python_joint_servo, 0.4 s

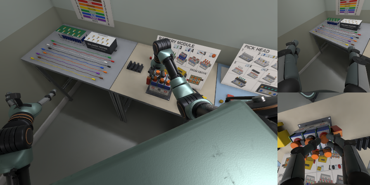R joints 24 13 83 13 -107 -37, 535 -325 162, 0 0 -100, 81 58 0, 14, tips 0 -16 145, 12 14 146, -12 16 146. L joints -13 17 136 0 -55 92, 530 283 348, 93 4 -37, -5 -97 -25, 126, tips 0 75 145, 12 -74 147, -12 -74 147. Torso joints 935. Base. Camera 115 -26 801, 47 -20 -86, -39 -92 0
right.servo_j([0.420, 0.230, 1.451, 0.224, -1.875, -0.647])
right.gripper.move(0.014)
right.move_thumb(0.000, -0.016, 0.145)
right.move_index(0.012, 0.014, 0.146)
right.move_middle(-0.012, 0.016, 0.146)
left.servo_j([-0.224, 0.300, 2.366, 0.003, -0.954, 1.607])
left.gripper.move(0.126)
left.move_thumb(0.000, 0.075, 0.145)
left.move_index(0.012, -0.074, 0.147)
left.move_middle(-0.012, -0.074, 0.147)
torso.move(0.935)
base.move(0.000, 0.000, 0.000)

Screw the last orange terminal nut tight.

right.servo_j([0.413, 0.229, 1.459, 0.221, -1.870, 0.265])
right.gripper.move(0.000)
right.move_thumb(0.000, -0.008, 0.142)
right.move_index(0.012, 0.010, 0.144)
right.move_middle(-0.012, 0.010, 0.144)
left.servo_j([-0.223, 0.297, 2.367, 0.003, -0.955, 1.605])
